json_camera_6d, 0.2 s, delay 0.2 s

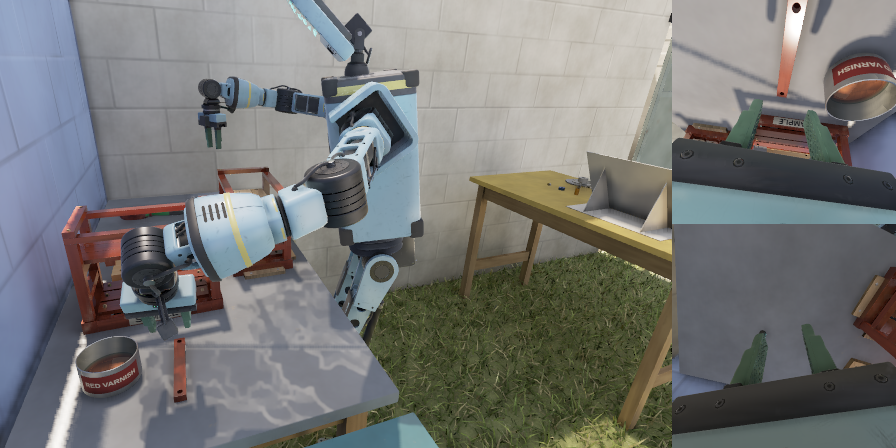R -475 -308 1528, -3 93 37, 81 24 -53, 42. L -312 185 734, -16 65 74, -96 8 -27, 50. Base. Camera 1402, 4 -93 -37
{"right": {"position": [-0.475, -0.308, 1.528], "rotation": [0.584, -0.281, 0.761, 0.811, 0.239, -0.534], "gripper": 0.042}, "left": {"position": [-0.312, 0.185, 0.734], "rotation": [0.230, 0.756, -0.613, -0.961, 0.076, -0.267], "gripper": 0.050}, "base": [0.000, 0.000, 0.000]}

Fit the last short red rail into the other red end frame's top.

{"right": {"position": [-0.475, -0.308, 1.528], "rotation": [0.584, -0.282, 0.761, 0.811, 0.239, -0.534], "gripper": 0.042}, "left": {"position": [-0.302, 0.214, 0.724], "rotation": [0.276, 0.773, -0.571, -0.943, 0.104, -0.315], "gripper": 0.050}, "base": [0.000, 0.000, 0.000]}
